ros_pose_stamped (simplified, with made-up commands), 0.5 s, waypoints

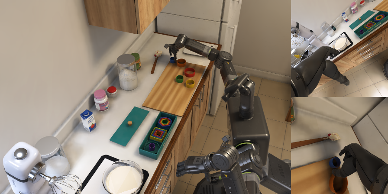R 423 -741 60, 0 0 -100, 43 -90 0, 37, tips 15 11 125, 15 82 125, 6 44 74, -10 40 66, -21 39 60. L 302 372 284, 0 0 -100, -94 34 0, 96, tips 15 12 123, 21 -106 124, 4 -106 125, -13 -107 122, -28 -104 102. Base. Camera 372 1023 1331, 11 -72 -69, -99 -10 -6
right_pose: {position: {x: 0.4228, y: -0.7406, z: 0.0604}, orientation: {x: 0.975, y: 0.221, z: 0.000, w: 0.001}}
right_gripper: {position: 0.0370}
right_thumb: {thumb_x: 0.0153, thumb_y: 0.0108, thumb_z: 0.1247}
right_index: {index_x: 0.0146, index_y: 0.0820, index_z: 0.1255}
right_middle: {middle_x: 0.0063, middle_y: 0.0435, middle_z: 0.0744}
right_ring: {ring_x: -0.0099, ring_y: 0.0400, ring_z: 0.0661}
right_little: {little_x: -0.0215, little_y: 0.0388, little_z: 0.0597}
left_pose: {position: {x: 0.3016, y: 0.3719, z: 0.2843}, orientation: {x: -0.574, y: 0.819, z: 0.001, w: 0.001}}
left_gripper: {position: 0.0960}
left_thumb: {thumb_x: 0.0151, thumb_y: 0.0120, thumb_z: 0.1231}
left_index: {index_x: 0.0211, index_y: -0.1057, index_z: 0.1242}
left_middle: {middle_x: 0.0040, middle_y: -0.1062, middle_z: 0.1253}
left_ring: {ring_x: -0.0125, ring_y: -0.1069, ring_z: 0.1215}
left_little: {little_x: -0.0281, little_y: -0.1044, little_z: 0.1022}
base: {forward: 0.0000, left: 0.0000, turn_left: 0.000}

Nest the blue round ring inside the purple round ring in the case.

right_pose: {position: {x: 0.4225, y: -0.7406, z: 0.0396}, orientation: {x: 0.975, y: 0.221, z: 0.000, w: 0.001}}
right_gripper: {position: 0.0369}
right_thumb: {thumb_x: 0.0149, thumb_y: 0.0106, thumb_z: 0.1247}
right_index: {index_x: 0.0147, index_y: 0.0822, index_z: 0.1255}
right_middle: {middle_x: 0.0063, middle_y: 0.0436, middle_z: 0.0737}
right_ring: {ring_x: -0.0100, ring_y: 0.0401, ring_z: 0.0658}
right_little: {little_x: -0.0212, little_y: 0.0388, little_z: 0.0598}
left_pose: {position: {x: 0.3018, y: 0.3719, z: 0.2843}, orientation: {x: -0.574, y: 0.819, z: 0.000, w: 0.001}}
